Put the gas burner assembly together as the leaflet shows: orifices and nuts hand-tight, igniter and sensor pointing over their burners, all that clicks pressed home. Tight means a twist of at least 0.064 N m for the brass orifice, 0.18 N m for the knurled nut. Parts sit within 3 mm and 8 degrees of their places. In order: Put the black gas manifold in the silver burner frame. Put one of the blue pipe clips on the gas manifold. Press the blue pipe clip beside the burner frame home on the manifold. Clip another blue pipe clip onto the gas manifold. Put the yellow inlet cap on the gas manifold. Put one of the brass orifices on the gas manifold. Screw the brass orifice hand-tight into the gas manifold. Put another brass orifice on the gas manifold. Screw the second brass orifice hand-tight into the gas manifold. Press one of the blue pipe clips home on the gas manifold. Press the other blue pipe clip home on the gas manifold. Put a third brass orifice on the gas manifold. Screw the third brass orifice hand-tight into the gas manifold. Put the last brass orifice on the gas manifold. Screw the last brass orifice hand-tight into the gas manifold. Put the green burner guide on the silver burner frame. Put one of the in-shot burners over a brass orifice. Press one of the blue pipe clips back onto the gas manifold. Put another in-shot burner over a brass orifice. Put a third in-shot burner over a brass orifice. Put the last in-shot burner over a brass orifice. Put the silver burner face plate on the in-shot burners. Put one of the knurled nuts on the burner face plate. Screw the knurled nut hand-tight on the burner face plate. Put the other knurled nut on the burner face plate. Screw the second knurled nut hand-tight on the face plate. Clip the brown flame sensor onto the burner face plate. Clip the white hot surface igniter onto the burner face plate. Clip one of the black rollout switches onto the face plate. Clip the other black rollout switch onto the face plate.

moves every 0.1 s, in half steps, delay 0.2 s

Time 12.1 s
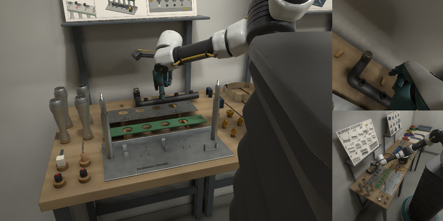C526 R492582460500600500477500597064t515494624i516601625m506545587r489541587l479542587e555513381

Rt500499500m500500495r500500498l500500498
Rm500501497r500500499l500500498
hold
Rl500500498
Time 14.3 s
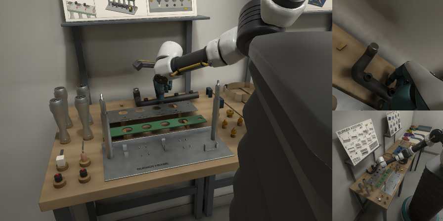C526 R492591459500600500477500597020t515522624i515571625m507544574r490540566l478539559e549515378

Rt500504500i500495500
Rt500499500i500495500
Rt500501500i500499500
Rt501515496i502486495m500500498r500500498l501500499
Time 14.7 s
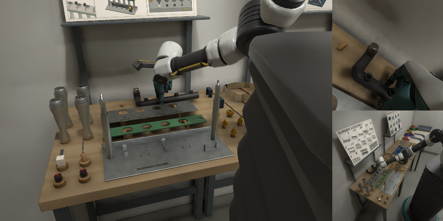C526 R492591459500600500477500597014t515526624i515566626m506544575r490540566l478539559e549515378

Rt503530490i505472488m500500497r500500497l501500497
Rt505540481i508462479m500500497
Rm500500497r500500497l501500497
Rt505540482m500500497r500500497
Rt505539482m500500497l500500498
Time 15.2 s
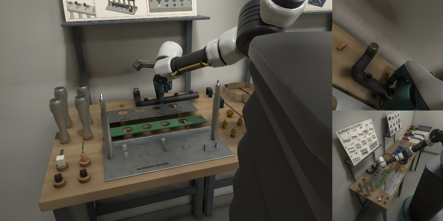C526 R492591459500600500477500597010t515528624i516563625m506544572r491540564l479539557e549515378

Rm500500497r499500497l500500498
hold
Rm500500497r500501497l500501498
hold
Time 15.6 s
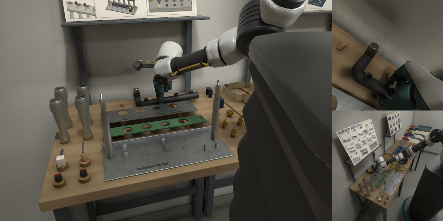C526 R492591459500600500477500597010t515528624i515563625m507544568r490540560l479539554e549515378

Rm500500497r500501498
Rm500500497r500501498l500501499
R500490497
R500486497
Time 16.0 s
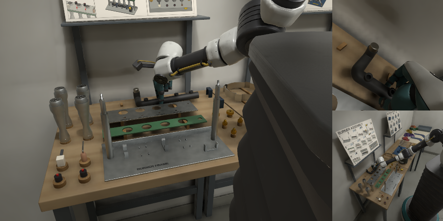C526 R492591459500600500477500597010t515528624i515563625m507544565r490541557l479540552e549515378

R500480497m500501499r499502499l500501499
R499474499
R501472499
R501472499
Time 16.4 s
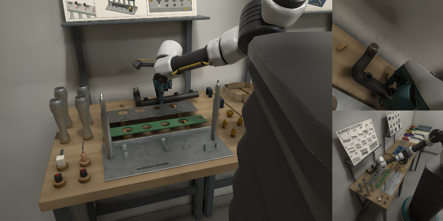C526 R492590459500600500477500597010t515528624i515563625m507544563r490542556l478541551e550515378

R501478499
hold
hold
hold
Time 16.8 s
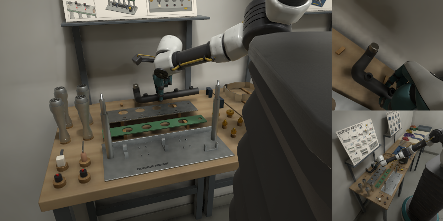C526 R492586459500600500477500597011t515528624i515563625m507545562r490543556l478542551e553514380

R500478492500492500500
R503464486501482501500
R504460482501472501500
R505470477500468500500
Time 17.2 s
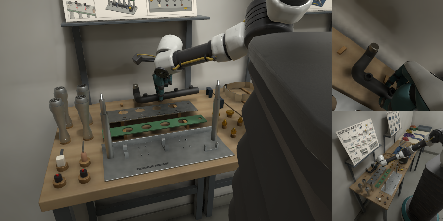C526 R492585459500600500474500597011t515528624i515563625m507545562r490543556l478542551e554514380

R502478474499466501500
R502482474499466501500
R501484476500466503500
R501484476501466501500
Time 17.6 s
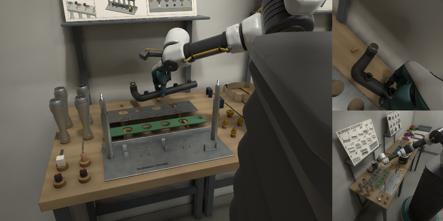C526 R493580455500600500454500589011t515528624i515563625m507545562r490543556l478542551e564510384

R502486474501466501500
R502486474500466500500
R504488473499466501500
R501488473499466501500
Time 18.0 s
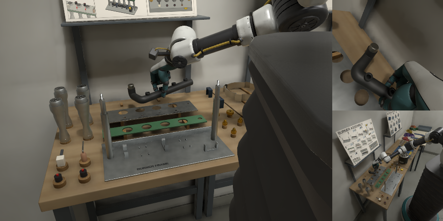C526 R493579450499600500435499576011t515528624i515563625m507545562r490543556l478542551e571505387

R504488473500466500500
R501488473500466500500
R504488473500466500500
R502490472500466503500
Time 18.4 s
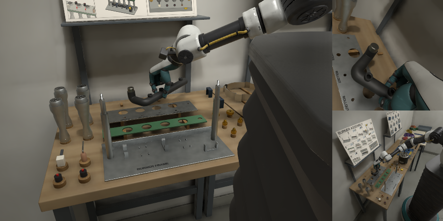C526 R493578446499600500419499559011t515528624i515563625m507545562r490543556l478542551e576500390

R504490470499466501500
R502490469499466501500
R502490469499466501500
R504492470500466500500
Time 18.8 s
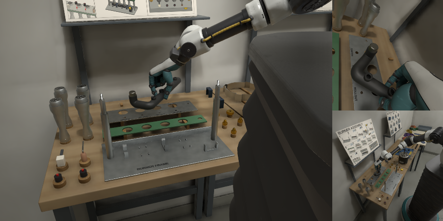C526 R494578441498600499408499539011t515528624i515563625m507545562r490543556l478542551e578494393

R502492469500466500500
R504492467500466500500
R503492465500466500500
R503492465500466500500
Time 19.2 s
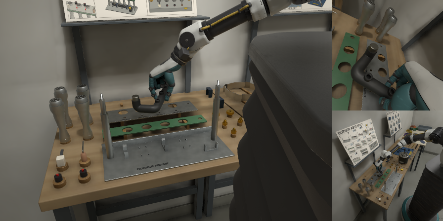C526 R494578435499600498401499517011t515528624i515563625m507545562r490543556l478542551e578489395

R502492466497466500500
R502492466497464500500
R503494465499464501500
R503494465500466500500
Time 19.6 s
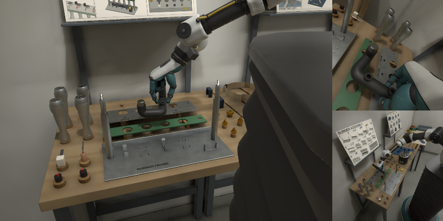C526 R495577429499600497400499494011t515528624i515563625m507545562r490543556l478542551e577486397

R503494465500466500500
R503494465500466500500
R506496464499466501500
R503496465497466500500
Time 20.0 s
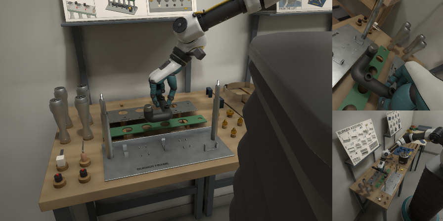C526 R496578423499600497404499471011t515528624i515563625m507545562r490543556l478542551e575486398

R505496466497466500500
R505496466499466499500
R508496466500466500500
R505496466500466500500
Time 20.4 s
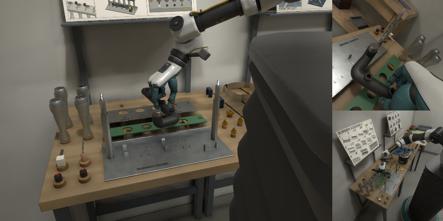C526 R497578417500600496413498450011t515528624i515563625m507545562r490543556l478542551e574488397

R506494467500466500500
R505494469499466499500
R506496470499466499500
R506496470499466499500
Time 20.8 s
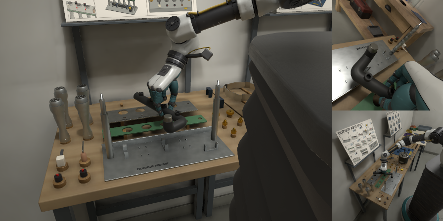C526 R498579411501600496427498432011t515528624i515563625m507545562r490543556l478542551e573491395

R506496470499466499500
R506494470500466500500
R506496470500466500500
R506494473500466500500
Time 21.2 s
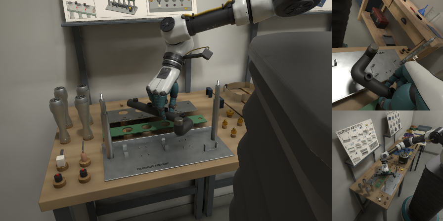C526 R499579405503600496445498417011t515528624i515563625m507545562r490543556l478542551e571496393

R506494473499466499500
R506494473499466499500
R506496473499466499500
R508496474499466499500
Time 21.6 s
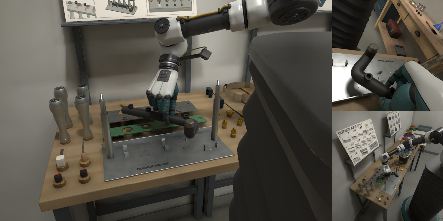C526 R500579401504600497463498407011t515528624i515563625m507545562r490543556l478542551e568500391

R508496474499466499500
R508496474500466500500
R506496473500466500500
R508498474499466499500
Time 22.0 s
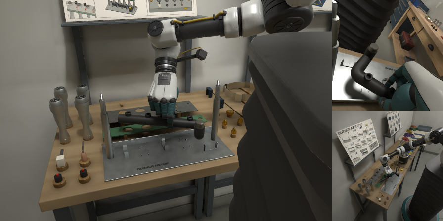C526 R502580396505600497488498401011t515528624i515563625m507545562r490543556l478542551e565505388

R507498476499466499500
R507500476500466497500
R507502476501466499500
R507502476500468500500
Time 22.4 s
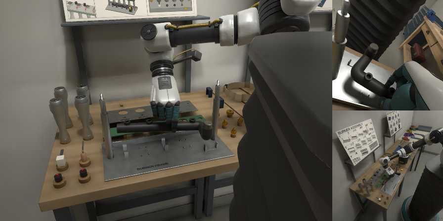C526 R503581392506600498511497401011t515528624i515563625m507545562r490543556l478542551e563510384

R505500483500480500500
hold
R501494499500498497500
R500494500
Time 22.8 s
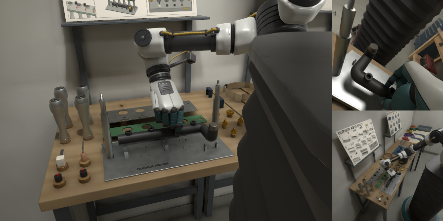C526 R504582388506600499528498404011t515528624i515563625m507545562r490543556l478542551e560515379

hold
hold
R506502500499502499500
R511510503496502496500
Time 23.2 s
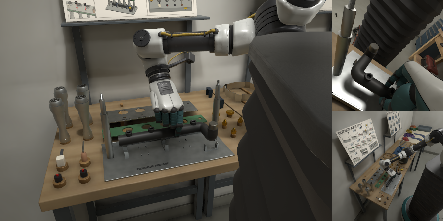C526 R504582388507600499528497404011t515528624i515563625m507545562r490543556l478542551e559515378

R510516501
R503512500t504539481
R500506497
hold
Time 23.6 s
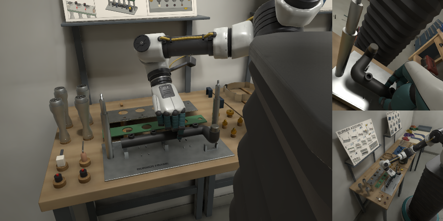C526 R506585389509600497527495404011t515528624i515563625m507545562r490543556l478542551e558516378

hold
hold
R501494499499500501500
R501496499497500503500
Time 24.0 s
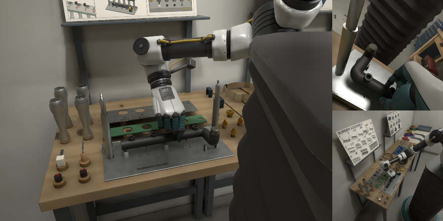C526 R506586389509600497528495404010t514528624i515563625m507545562r490543556l478542551e557517377

R501498499497502503500
R500500497
R500500497
R500500497
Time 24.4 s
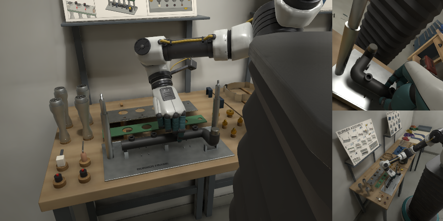C526 R506587389507600496527494404010t514528624i515563625m507545562r490543556l478542551e558516377

R500498497
R500498497
R500498497
R500500497
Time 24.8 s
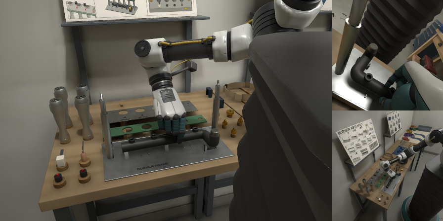C526 R506588388507600496527494404010t514528624i515563625m507545562r490543556l478542551e558517376

R499500499
R499500499
R501500499
hold
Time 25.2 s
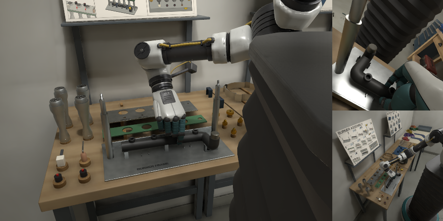C526 R506589389507600496527494404011t514528624i515563625m507545562r490543556l478542551e557517376

R500500497
R500500497
hold
hold
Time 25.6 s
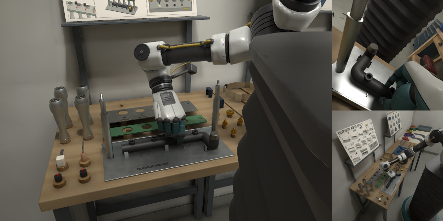C526 R506590389507600496527494404011t514528624i515563625m507545562r490543556l478542551e556518375

R500494497
hold
hold
hold
R500494497
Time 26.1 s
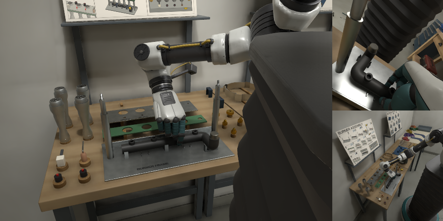C526 R506590389507600496527494404011t515528624i515563625m507545562r490543556l478542551e556518375

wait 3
Rt505538483i507464481
R500496497t502519494i503481493
Rt500499500i500501500
Rt500498500i500502500
Rt500496500i500504500
Rt500492500i500510500m500499503r500498502l500499502
Rt500492500m500498507r500499504l500499503
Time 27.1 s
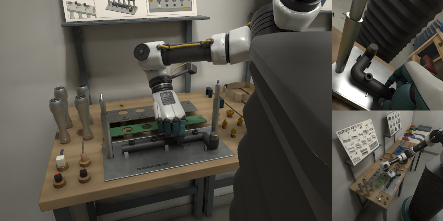C526 R506590388507600496527494404014t515526624i515565625m507545562r490543556l478542551e556518375

Rt500496500i500505500m500499509r500497505l501498506
Rr500499506l501499504
Rt500501500m499500505r500500504l500500503
Rr500501503l500500502
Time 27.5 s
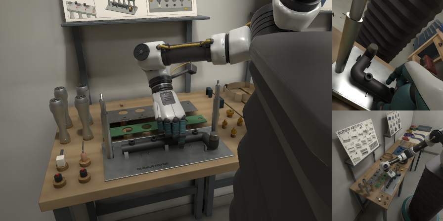C526 R506590388507600496527494404025t515518624i515574625m507543569r490541560l478540554e556518375

Rr500500502
Rr500500502
Rl501500501
R501494499r500500501
R500482497
R500468500500502500500l500499501
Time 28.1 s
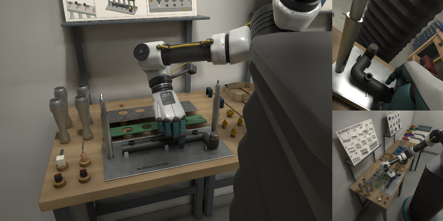C526 R506590388507600496527494404024t515519624i515574625m506543574r490541565l478540558e556518375

R497452509501510501500
R496446518500522503500
R496454527500532503500
R496470533499538504500
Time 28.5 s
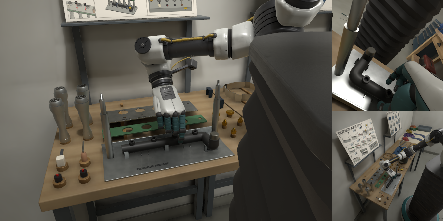C526 R506585389507600496525494403024t515519624i515574625m506543574r490540566l479539559e559515379

R495482534499542504500
R495486537500542506500
R494488536500542506500
R495490537500542506500
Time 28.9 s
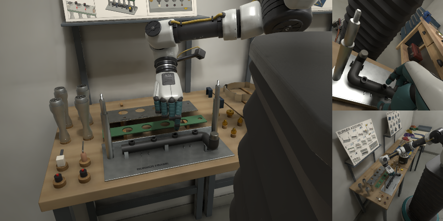C526 R505579395504600495501495400024t515519624i515574625m506543574r490540566l479539560e565505387

R495492537502542504500
R495494537502542504500
R495494537503542506500
R495496537503542506500
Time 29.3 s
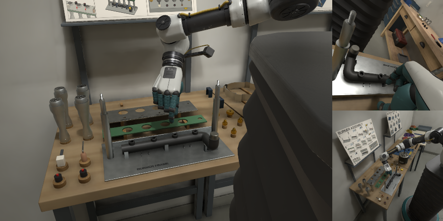C526 R504577403499600495473495404024t515519624i515574625m506543574r490540566l479539560e569497393

R497496538504542504500
R495498537504542504500t500499500i500501500
R495498540504542504500
R495498540504542504500
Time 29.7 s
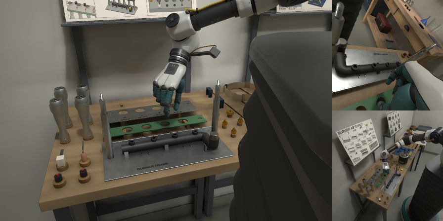C526 R503577410495600497448495415024t515519624i515574625m506543574r490540566l479539560e572490396

R495498543504542504500
R495500540504542504500i500501500
R495500543506540503500
R497502544506540503500t501499500
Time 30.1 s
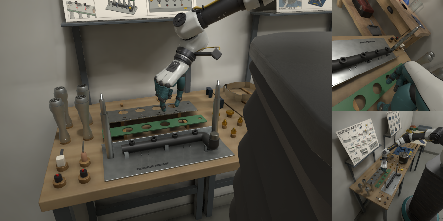C526 R502577418493600501428495430026t515518624i515575625m506543574r490540566l479539560e574484399

R497502547506542503500
R498504548506542503500t500499500
R498506551509542503500
R501506551510540501500t500499500i500501500
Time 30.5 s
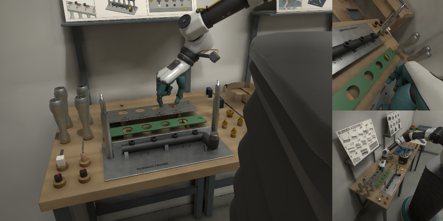C526 R501578428492599507411496456027t515518624i515576625m506543574r490540566l479539560e575482399

R505508549510540501500
R510508551508542500500t500499500
R514510549510542498500
R518508548510542498500t500499500i500501500
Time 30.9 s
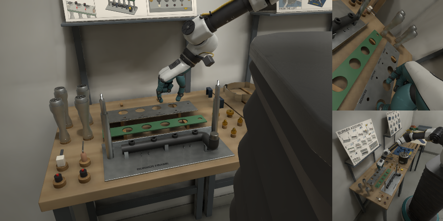C526 R502580439494599514402496481028t515517624i515577625m506543574r490540566l479539560e577483398

R524506542510540498500
R529504536510540498500t500499500
R532500528511538497500
R534500519508538497500t500499500i500501500
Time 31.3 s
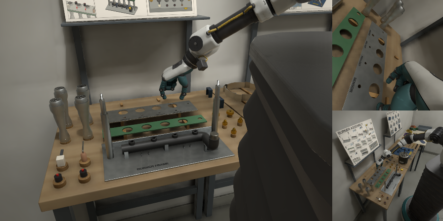C526 R505582448498598519400497506029t515516624i515577625m506543574r490540566l479539560e580489395

R539498515508538497500
R540494513508538497500
R544494509507540496500
R545490507507542496500
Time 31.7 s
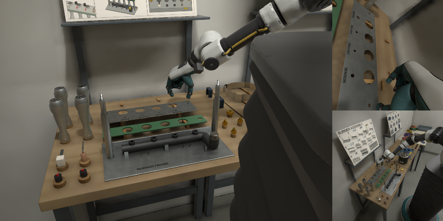C526 R512583454507597524406498534030t515515624i515578625m506543574r490540566l479539560e584493391

R548490505507542496500
R550488503507542496500
R552490500504542496500
R552488500504542496500
